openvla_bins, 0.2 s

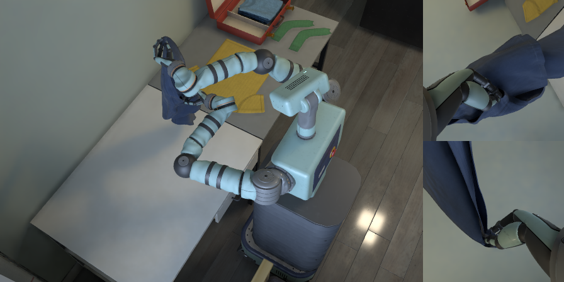R -171 -356 1560, -2 -97 22, -95 9 29, 0, tips 14 36 104, 18 45 106, 2 40 103. L -107 -162 1809, -87 33 36, 17 90 -40, 0, tips 11 -37 102, 18 -41 104, 2 -44 103. Base. Camera 1955, -6 -51 -86

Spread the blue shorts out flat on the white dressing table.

128 128 128 128 128 128 0 128 128 128 128 128 128 128 128 128 128 128 128 128 128 128 0 128 128 128 128 128 128 128 128 128 128 128 128
